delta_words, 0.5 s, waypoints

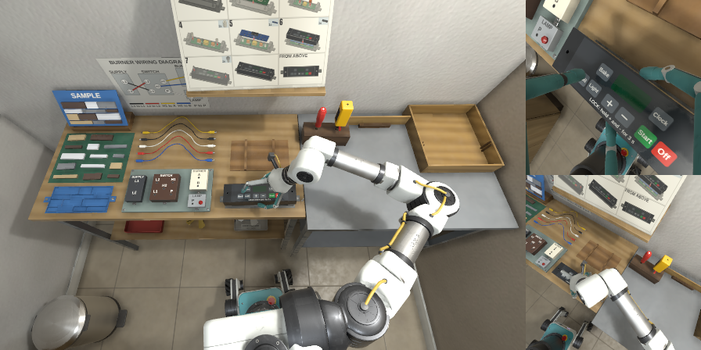R -32 879 355, -54 84 8, 84 53 8, 80, tips 0 -47 200, 41 21 200, -42 20 200. Camera 954, 0 90 44, 100 0 0

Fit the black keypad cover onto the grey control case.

R down 6 away 1 tipleft 2 close 15t500500500i490498499m509499499
